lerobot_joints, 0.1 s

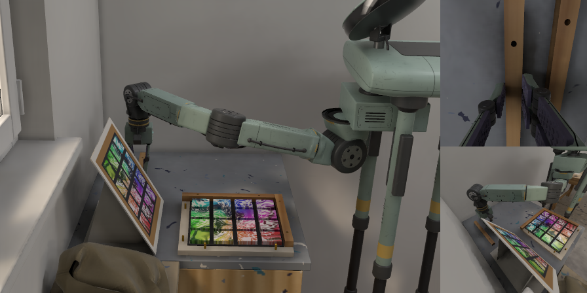R joints -20 105 95 70 74 90 -141, 826 -161 39, 0 0 -100, 100 3 0, 21. Torso joints 544. Base. Camera 615 1656 847, -2 -93 -37, -100 1 3
{"j1.pos": -20.4, "j2.pos": 105.2, "j3.pos": 95.4, "j4.pos": 70.2, "j5.pos": 73.9, "j6.pos": 90.2, "j7.pos": -141.1, "grip.pos": 18, "t1.pos": 543.8, "forward.pos": 0.0, "left.pos": 0.0, "turn_left.pos": 0.0}

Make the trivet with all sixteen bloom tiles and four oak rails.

{"j1.pos": -21.9, "j2.pos": 107.3, "j3.pos": 93.8, "j4.pos": 72.3, "j5.pos": 72.4, "j6.pos": 91.7, "j7.pos": -142.1, "grip.pos": 0, "t1.pos": 543.8, "forward.pos": -0.1, "left.pos": 0.0, "turn_left.pos": 0.0}
